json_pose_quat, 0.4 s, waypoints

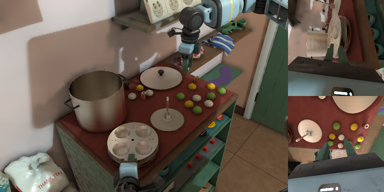R 429 -379 179, 0 0 -100, -14 -99 0, 48. L 525 48 62, 30 -90 -33, -11 31 -94, 16. Base. Camera 305 495 699, 28 -75 -60, -95 -32 -4
{"right": {"position": [0.429, -0.379, 0.179], "rotation": [0.002, -0.998, 0.068, -0.002], "gripper": 0.048}, "left": {"position": [0.525, 0.048, 0.062], "rotation": [0.092, -0.132, 0.804, -0.572], "gripper": 0.016}, "base": [0.000, 0.000, 0.000]}

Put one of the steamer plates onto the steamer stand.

{"right": {"position": [0.429, -0.380, 0.179]}, "left": {"position": [0.531, 0.030, 0.061]}}
